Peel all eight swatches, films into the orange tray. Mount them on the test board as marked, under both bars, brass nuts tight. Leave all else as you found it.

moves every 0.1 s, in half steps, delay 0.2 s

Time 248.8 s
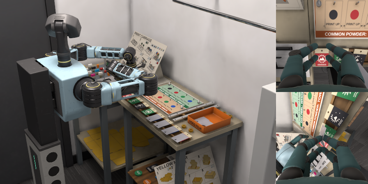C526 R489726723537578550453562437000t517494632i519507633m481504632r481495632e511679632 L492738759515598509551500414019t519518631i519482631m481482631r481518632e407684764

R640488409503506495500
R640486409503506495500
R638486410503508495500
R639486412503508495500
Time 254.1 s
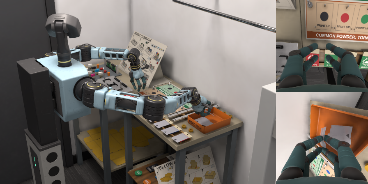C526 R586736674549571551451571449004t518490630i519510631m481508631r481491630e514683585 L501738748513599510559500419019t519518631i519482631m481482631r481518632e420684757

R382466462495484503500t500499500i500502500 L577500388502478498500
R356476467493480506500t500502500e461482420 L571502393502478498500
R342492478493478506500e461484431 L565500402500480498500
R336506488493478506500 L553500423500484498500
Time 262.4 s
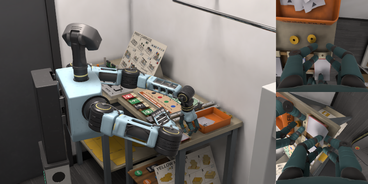C526 R539750633530582549456557431000t519494632i519510632m481508631r481494632e525689531 L563748644514599510557500418019t519518631i519482631m481483631r481518631e486687673

R508474507t500502498i500496498m500493499 Lm500498501
R508470507t500504498i500495498r500504499
R505464505t500517492i500480490m500481490r500520489 Lm500497501
R502458502t500526484i500465477m500467476r500535475
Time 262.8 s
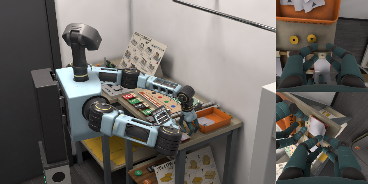C526 R540747633530582549456558431000t519494633i519509633m481507633r481494633e526687532 L562748644514599510557500418019t519518631i519482631m481483631r481518631e486687673

R499454496t500533477i500457464m500459464r500543462
R498450488500502498500 L496502503
R504442469501504496500 L495486507
R508436451504506497500t501531478 L489468517m500497502
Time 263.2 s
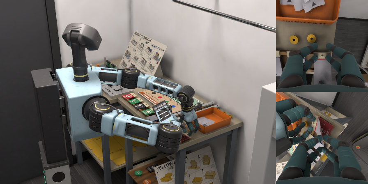C526 R541741634530582549456557431000t518496632i519510632m481505632r481496632e526685531 L562748644514599510557500418019t519518631i519482631m481482631r481518631e486687673

R500500502500500498500m500461466 L498502500500500500500m500499501
Rt500529479 L502512498m500501500
Lm500502499
hold
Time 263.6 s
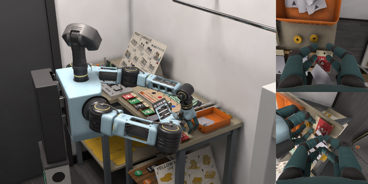C526 R541738632531582549456558431000t519498631i519511632m481505632r481496632e526683530 L562746645514598510557500418019t519518631i519482631m481480632r481518632e486686676

Lm500502499
Rt500527481 Lr500500499
Ri500454463
hold
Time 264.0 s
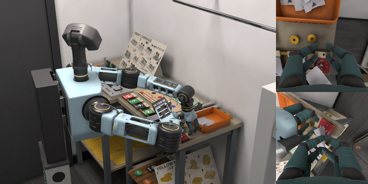C526 R541737633532581549457559431000t519500630i519512633m481505632r481496632e526683530 L562748644514599510557500418019t519518631i519482631m481481631r481518631e486687673

hold
hold
hold
hold
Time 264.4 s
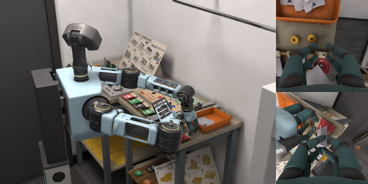C526 R541737633532581549457558431000t519500630i519512633m481505632r481496632e526683530 L563748644514599510557500418019t519518631i519482631m481482631r481518631e486687673

hold
hold
hold
hold
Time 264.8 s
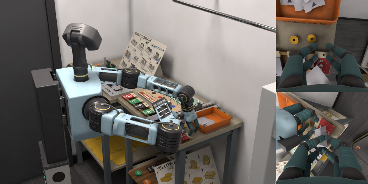C526 R541737633532581549457558431000t519500630i519512633m481505632r481496632e526683530 L563748644514599510557500418019t519518631i519482631m481482631r481518631e486687673

R496496499 L495496503
R491484488502502500500 L492482510
R489470476 L484468522500502498500
R493462465504504497500 L468470550
R500462461504504497500 L451480576500504500500
R514468460504506497500 L439492599500504500500
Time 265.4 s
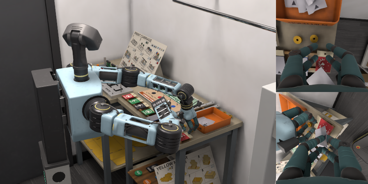C526 R541734630532581549457559432000t519500630i519512633m481505632r481496632e525682528 L561745646515598510556500417019t519518631i519482631m481482631r481518631e486686676

R528474466 L433498608
R544476485504506497500 L429500611498504502500
R559478508504508497500 L429502609498504502500
R578476543505510495500 L432500604500506502500
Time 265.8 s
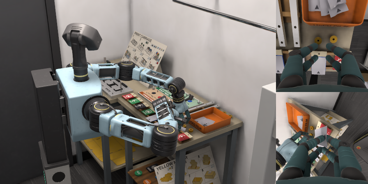C526 R544729624535579550456561434000t519500630i519512633m481505632r481496632e521680521 L552744661516598510555499416019t519518631i519482631m481482631r481518631e480686695

R593476572507510494500 L439502597
R597474600507512494500 L451502578
R592476618509512494500 L463502559498502502500
R579478633509514492500 L476500534
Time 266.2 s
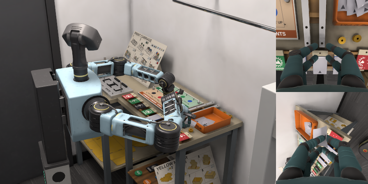C526 R559725633539577551453564439000t519500630i519512633m481505632r481496632e526680530 L541744679516598509552499415019t519518631i519482631m481482631r481518631e466686714

R567484641511514492500e527502650
R556502641509512492500e514504646
R554524630509510492500
R552548603
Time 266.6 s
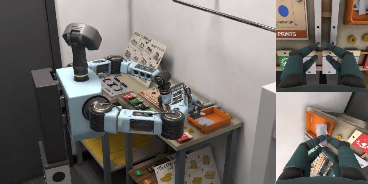C526 R572723656545573551451568446000t519501629i519512633m481505632r481496632e531680553 L538744683516598508552499414019t519518631i519482631m481482631r481518631e463686717

R551562575505504495500
R540564547
R530556526
R517536511502502498500
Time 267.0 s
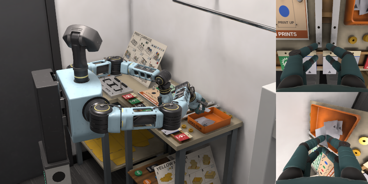C526 R580732671548572551451570448000t519501629i519512633m481505632r481496632e529685570 L538744683516598508552499414019t519518631i519482631m481482631r481518631e463687717

hold
R500506500
hold
hold
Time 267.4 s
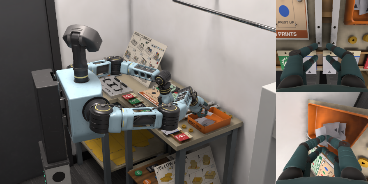C526 R583736673549571551451570449000t519501629i519512633m481505632r481496632e528687573 L538744683515598508552499414019t519518631i519482631m481482631r481518631e463687717

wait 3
R497498496 L500500498
hold
hold
L500498498
hold
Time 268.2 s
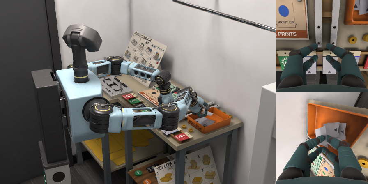C526 R583736673549571551451571449000t519501629i519512633m481505632r481496632e528687573 L538744683515598508552499414019t519518631i519482631m481482631r481518631e463687717

hold
Rt500522484i500457467m500464470r500538468
R497498496t500507494i500473484m500481486r500521485
Rt500488500i500496495m500504497r500496496
Rt499482502i500506498m500512500r500486499
Rt499481503i500508498
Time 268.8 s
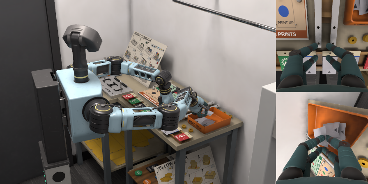C526 R583736672549571551451571449000t519499629i519512633m481506631r481496631e528687573 L538744683515598508552499414019t519518631i519482631m481482631r481518631e463687717

R498498498
Rt500497500i500504500
Rt500501500m500502500
hold
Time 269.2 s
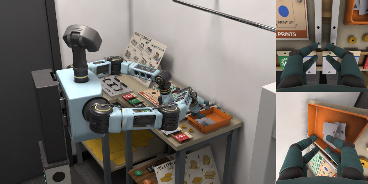C526 R583736672549571551451571449022t518480631i519518630m481517631r481483631e528687573 L538744683515598508552499414019t519518631i519482631m481482631r481518631e463687717

hold
R486492491500498500500
R467482480498498502500
R439472464496494503500
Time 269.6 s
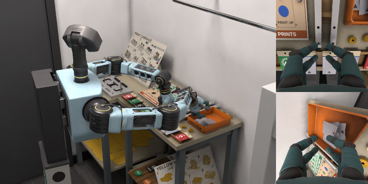C526 R582736672549571551451571449020t518482631i519518631m481518631r481482631e528687573 L538744683515598508552499414019t519518631i519482631m481482631r481518631e463687717

R407466448495492505500
R382472435493490506500
R364488428491490508500
R357504430489488508500
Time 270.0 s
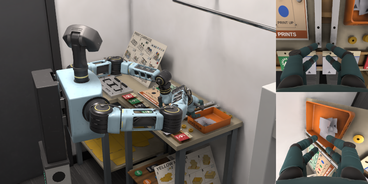C526 R569731665546573551452569446020t518482631i519518631m481518631r481482631e530684561 L538744683515598508552499414019t519518631i519482631m481482631r481518631e463687717

R355518430489488508500
R356532436489488508500 L504500489
R357546442489488508500e495510468 L514500470
R368560454489490508500 L529502445502500500500
